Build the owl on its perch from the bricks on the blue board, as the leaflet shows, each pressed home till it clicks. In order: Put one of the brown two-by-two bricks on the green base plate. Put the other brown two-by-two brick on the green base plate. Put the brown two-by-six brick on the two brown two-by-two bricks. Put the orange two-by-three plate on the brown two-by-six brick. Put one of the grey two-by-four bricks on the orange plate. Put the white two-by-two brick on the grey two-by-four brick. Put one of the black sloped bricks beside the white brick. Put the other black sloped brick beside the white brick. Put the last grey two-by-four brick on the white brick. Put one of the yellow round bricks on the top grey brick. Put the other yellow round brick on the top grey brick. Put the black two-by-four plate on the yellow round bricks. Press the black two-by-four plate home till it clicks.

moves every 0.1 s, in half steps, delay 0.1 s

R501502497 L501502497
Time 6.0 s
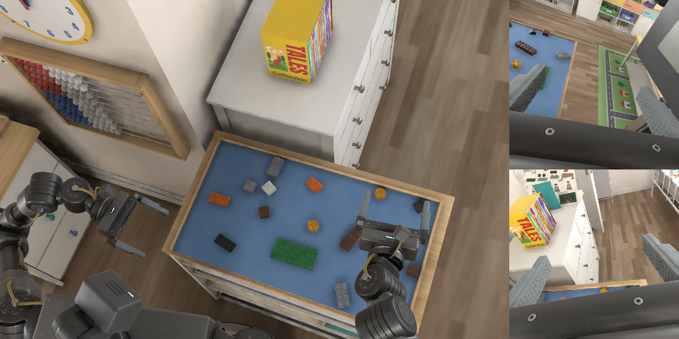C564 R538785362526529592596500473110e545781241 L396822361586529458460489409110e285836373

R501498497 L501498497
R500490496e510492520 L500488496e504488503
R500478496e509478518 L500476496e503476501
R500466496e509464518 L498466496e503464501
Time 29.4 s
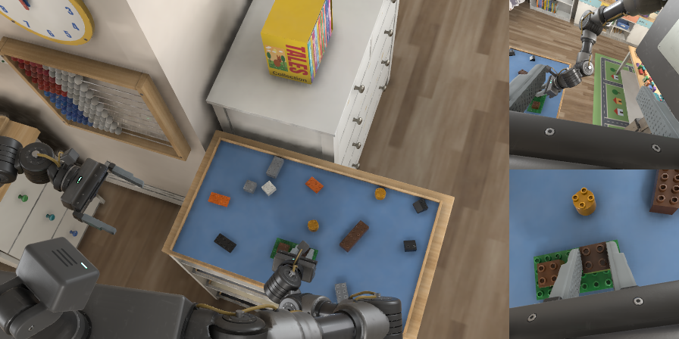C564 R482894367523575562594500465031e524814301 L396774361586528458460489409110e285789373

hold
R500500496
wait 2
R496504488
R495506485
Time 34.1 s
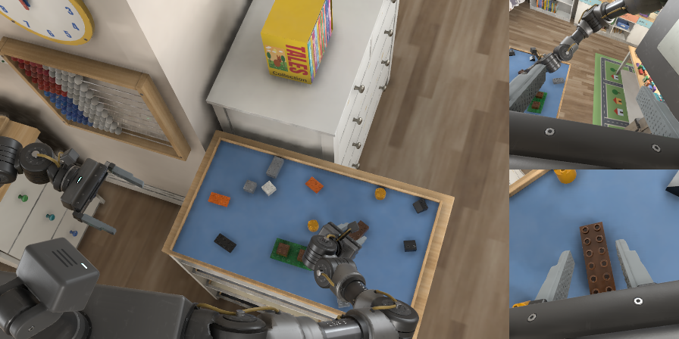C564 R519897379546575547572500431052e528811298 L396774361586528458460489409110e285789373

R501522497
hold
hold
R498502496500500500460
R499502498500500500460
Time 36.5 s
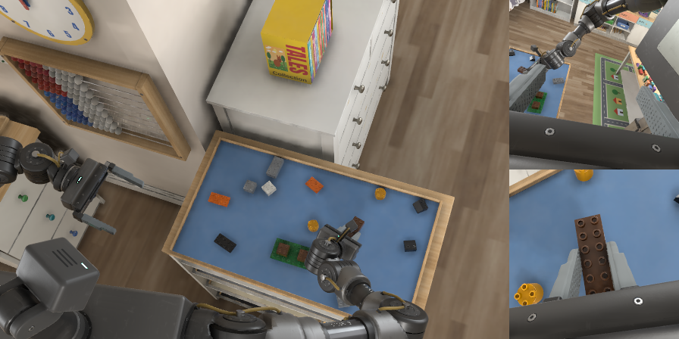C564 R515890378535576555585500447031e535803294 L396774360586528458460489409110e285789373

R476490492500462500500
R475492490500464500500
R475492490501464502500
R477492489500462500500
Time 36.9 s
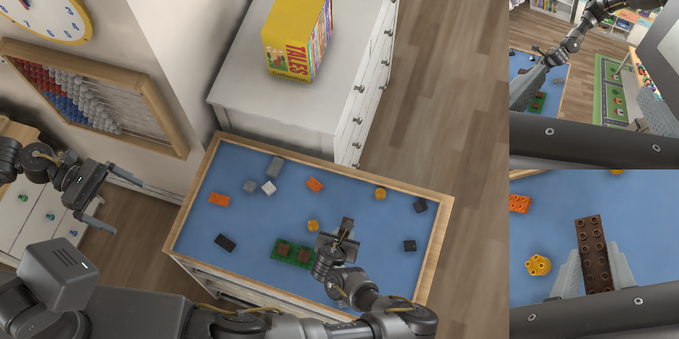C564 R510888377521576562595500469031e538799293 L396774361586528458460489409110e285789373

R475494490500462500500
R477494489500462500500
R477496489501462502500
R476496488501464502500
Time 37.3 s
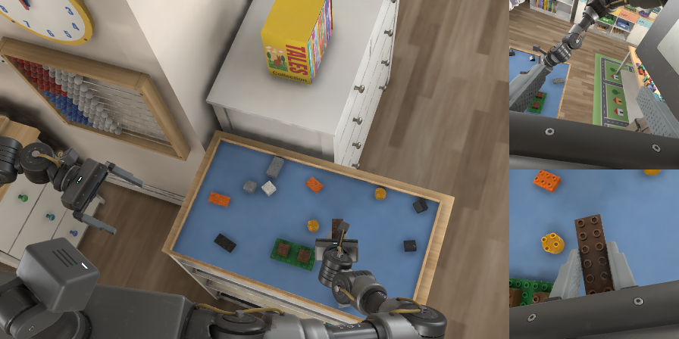C564 R505886375503576565600500495031e541795291 L396774361586528458460489409110e285789373

R474498488500464500500
R476500488500462500500
R479500488500462500500
R476502488500462500500
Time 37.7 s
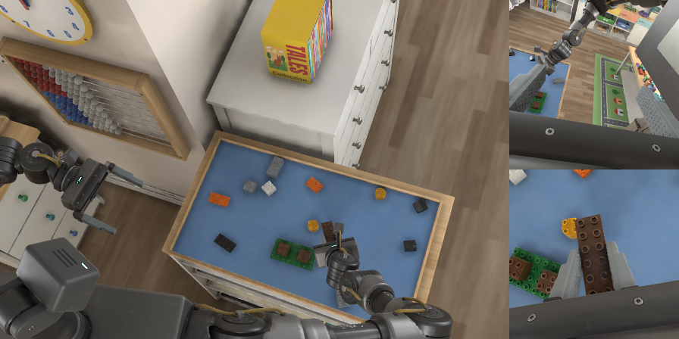C564 R500886373486576564598500522031e543791290 L396774360586528458460489409110e285789373

R474502488501464502500
R475504486501464502500
R477506485500462500500
R478506487500462500500
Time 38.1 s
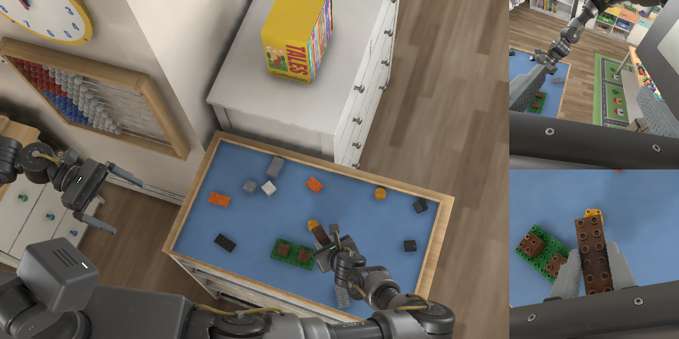C564 R495886371467575557586500550031e544789292 L396774361586528458460489409110e285789373

R478508487500464500500
R477508485500464500500
R476510483500462500500
R477508485500462500500
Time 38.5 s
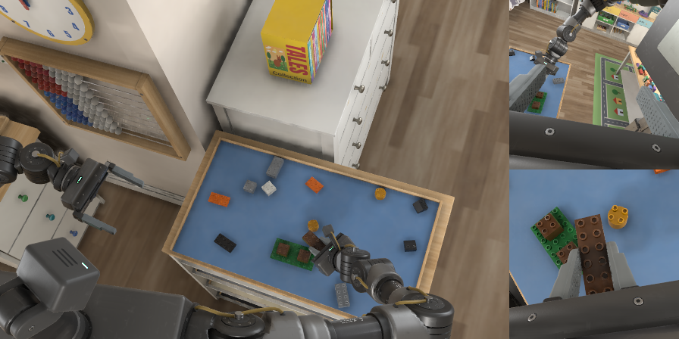C564 R490887368453575546570500572031e543789296 L396774361586528458460489409110e285789373

R479508486498464501500
R479510484498464501500
R479510486500464500500
R484508486500468500500
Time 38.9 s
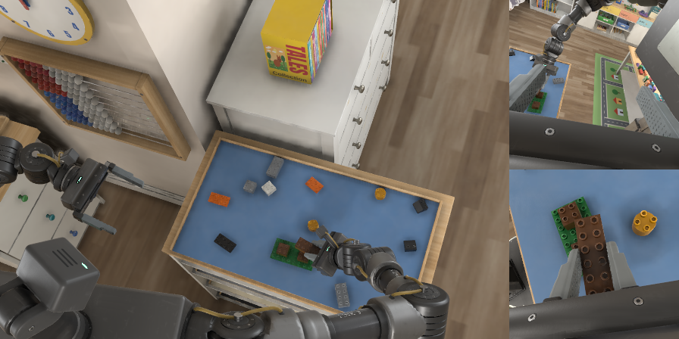C564 R486889366443575534551500586031e542789301 L396774361586528458460489409110e285789373

R486506489500476500500
R492504493500486500500
R497502495
hold
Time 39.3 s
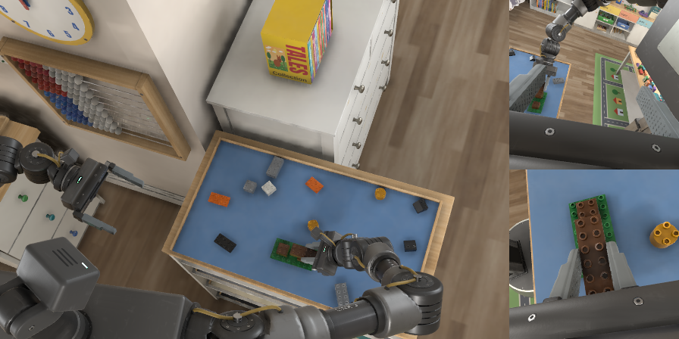C564 R483890364438575523535500594031e541790305 L396774361586528458460489409110e285789373

hold
R479504506
R457504513
R445504516
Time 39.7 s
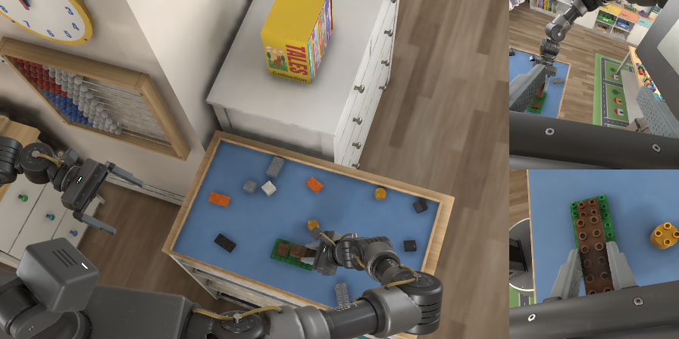C564 R482890364438575523535500594031e540790306 L396774360586528458460489409110e285789373

R454504514e479514535
R470508508
R490510503
R501510497
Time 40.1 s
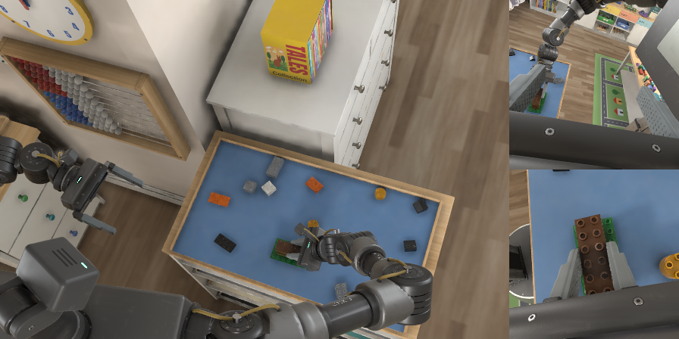C564 R472891367438575523535500594031e537793311 L395774361586528458460489409110e285789373

R503508496
R500508496
R499508498
R498512496
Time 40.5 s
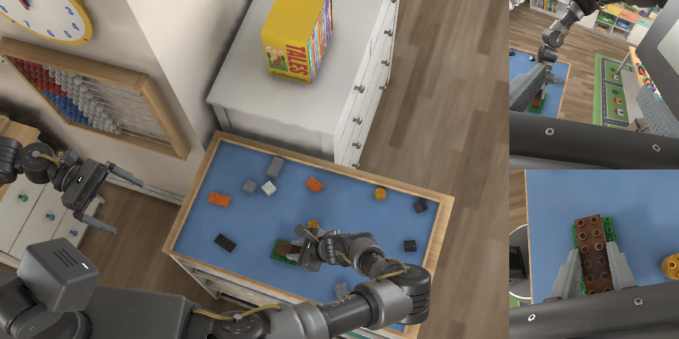C564 R473893367438575523535500594031e536794311 L396774360586528458460489409110e285789373

R498516496499500498500
R498520496
R498524496498500496500
R498526496
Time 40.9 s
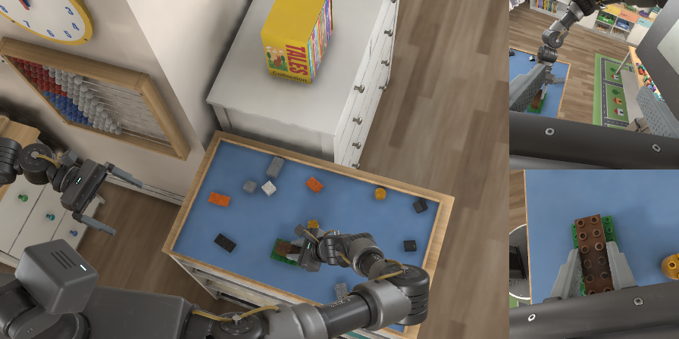C564 R473893367438575523535500594031e536794311 L395774360586528458460489409110e285789373

hold
hold
R498512496497500499500
R498504496498500501515
R498502496
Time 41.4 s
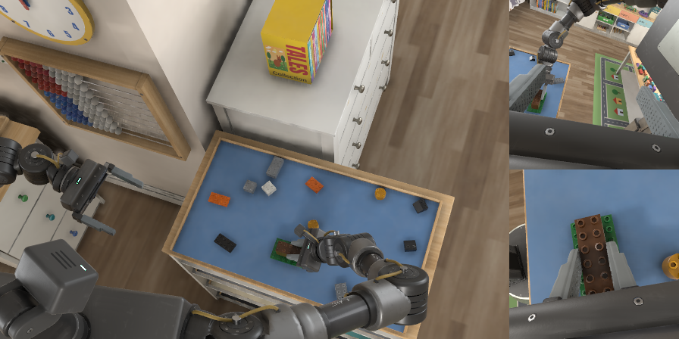C564 R473894367438575523535500594031e536794311 L395774360586528458460489409110e285789373

hold
hold
hold
hold
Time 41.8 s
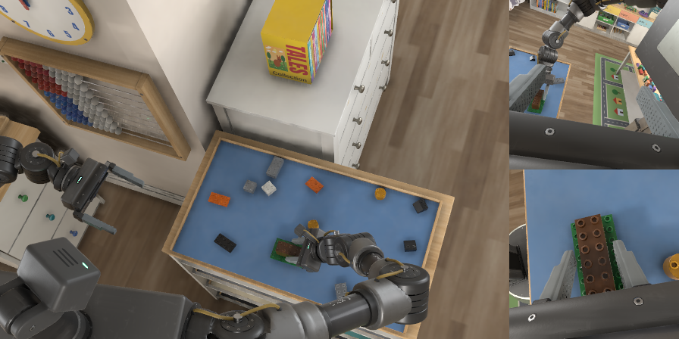C564 R472894367438575523535500594046e536794311 L396774360586528458460489409110e285789373

R502500499
R502490499
R501478497
R499472498
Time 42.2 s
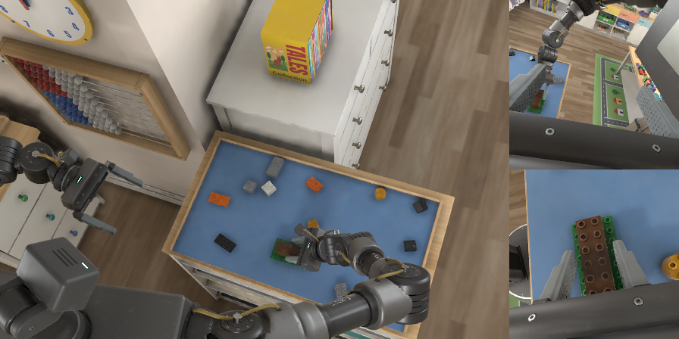C564 R472891367438575523535501594046e537793311 L396774361586528458460489409110e285789373

R499474498500500500466
R497482499
R497494499
R497506499
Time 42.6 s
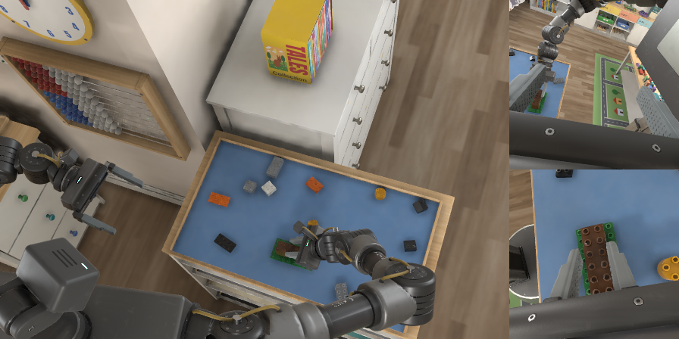C564 R472887367438575523535500594023e538791310 L396774360586528458460489409110e285789373

R499516498
R500524496
R499528498
R499530498
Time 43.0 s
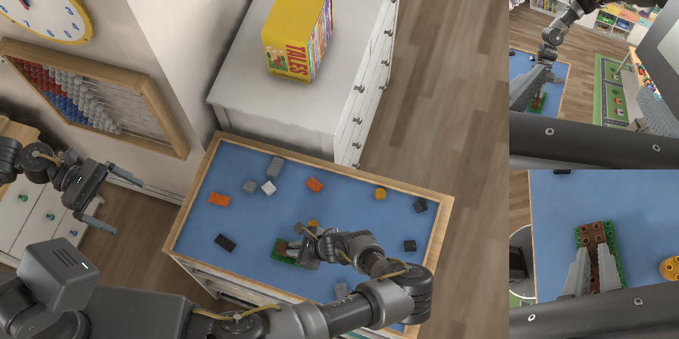C564 R472890367438575523535500594012e537792311 L396774360586528458460489409110e285789373

R499538498
R499540498498500496500
hold
hold
